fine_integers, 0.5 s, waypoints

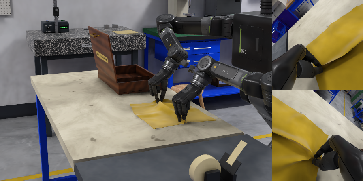R 434 -142 16, -1 8 -100, 100 0 -1, 0, tips 14 38 125, 16 52 126, 7 45 63, -10 43 56, -22 42 51. L 442 92 16, -1 0 -100, -100 0 1, 0, tips 15 -40 126, 17 -53 126, 7 -45 63, -10 -43 56, -22 -42 51. Base. Camera 1103 1321 535, -34 -90 -28, -93 36 0
43363,-14237,1552,-21819,-21727,-688,0,1424,3764,12499,1647,5202,12577,655,4488,6270,-1006,4275,5576,-2185,4166,5107,44245,9214,1554,22127,-22156,-158,0,1498,-3986,12567,1692,-5318,12612,658,-4484,6301,-996,-4303,5579,-2201,-4205,5075,0,0,0

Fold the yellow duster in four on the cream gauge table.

43459,-14258,4177,-21813,-21714,-633,0,1630,5278,11991,1857,3909,12114,657,4463,6329,-1070,4260,5562,-2145,4165,5112,44448,9368,4077,22139,-22148,-229,0,1620,-5638,12054,1915,-3725,12035,660,-4486,6291,-1008,-4328,5573,-2136,-4137,5114,0,3,-2
